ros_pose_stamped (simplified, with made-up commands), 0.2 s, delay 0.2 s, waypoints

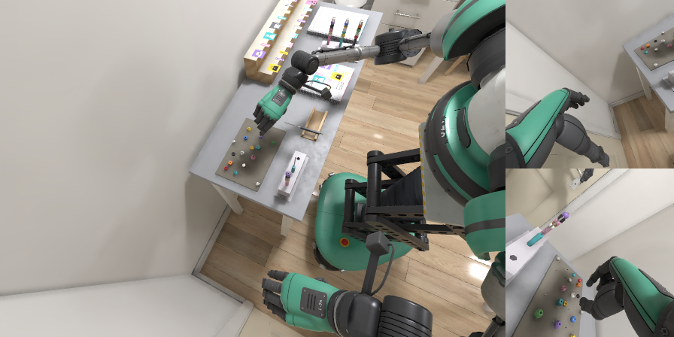R 513 -66 921, 40 20 -89, 26 91 33, 12, tips 15 28 124, 15 66 125, 6 44 74, -10 40 66, -21 39 59. L 356 347 1017, 0 0 -100, -100 0 0, 96, tips 15 12 123, 21 -106 124, 4 -106 125, -13 -107 122, -28 -104 102. Base. Camera 405 320 1537, 17 -36 -92, -97 -22 -10
right_pose: {position: {x: 0.5128, y: -0.0657, z: 0.9211}, orientation: {x: 0.163, y: 0.959, z: 0.138, w: 0.184}}
right_gripper: {position: 0.0120}
right_thumb: {thumb_x: 0.0151, thumb_y: 0.0276, thumb_z: 0.1240}
right_index: {index_x: 0.0155, index_y: 0.0656, index_z: 0.1251}
right_middle: {middle_x: 0.0063, middle_y: 0.0437, middle_z: 0.0742}
right_ring: {ring_x: -0.0096, ring_y: 0.0405, ring_z: 0.0658}
right_little: {little_x: -0.0213, little_y: 0.0391, little_z: 0.0593}
left_pose: {position: {x: 0.3557, y: 0.3470, z: 1.0167}, orientation: {x: 0.707, y: -0.707, z: 0.000, w: 0.000}}
left_gripper: {position: 0.0960}
left_thumb: {thumb_x: 0.0150, thumb_y: 0.0120, thumb_z: 0.1231}
left_index: {index_x: 0.0211, index_y: -0.1057, index_z: 0.1242}
left_middle: {middle_x: 0.0040, middle_y: -0.1062, middle_z: 0.1253}
left_ring: {ring_x: -0.0126, ring_y: -0.1069, ring_z: 0.1215}
left_little: {little_x: -0.0282, little_y: -0.1044, little_z: 0.1022}
base: {forward: 0.0000, left: 0.0000, turn_left: 0.000}

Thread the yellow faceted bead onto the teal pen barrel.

right_pose: {position: {x: 0.5406, y: -0.0892, z: 0.9049}, orientation: {x: 0.288, y: 0.946, z: 0.099, w: 0.107}}
right_gripper: {position: 0.0121}
right_thumb: {thumb_x: 0.0153, thumb_y: 0.0276, thumb_z: 0.1246}
right_index: {index_x: 0.0148, index_y: 0.0654, index_z: 0.1257}
right_middle: {middle_x: 0.0060, middle_y: 0.0433, middle_z: 0.0743}
right_ring: {ring_x: -0.0097, ring_y: 0.0405, ring_z: 0.0667}
right_little: {little_x: -0.0210, little_y: 0.0391, little_z: 0.0603}
left_pose: {position: {x: 0.3555, y: 0.3471, z: 1.0162}, orientation: {x: 0.707, y: -0.707, z: 0.000, w: 0.000}}
base: {forward: -0.0005, left: -0.0004, turn_left: 0.000}
